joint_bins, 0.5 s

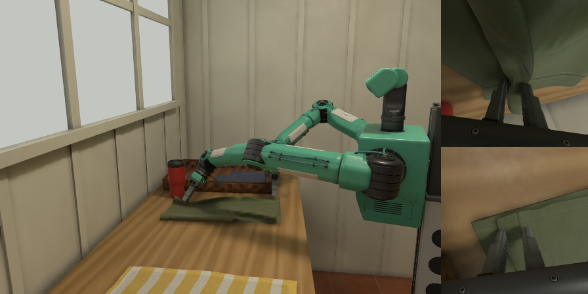R joints 111 41 -122 113 -68 54 -137, 510 -129 38, -8 30 -95, -27 91 31, 20. L joints 95 -5 -122 39 80 -76 58, 845 88 38, 39 47 -79, -25 88 40, 20. Torso joints 514. Base. Camera 70 1350 585, 42 -88 -21, -90 -43 -1

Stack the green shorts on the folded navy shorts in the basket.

133 125 123 128 121 136 133 47 126 124 131 120 128 130 128 46 128 128 128 128
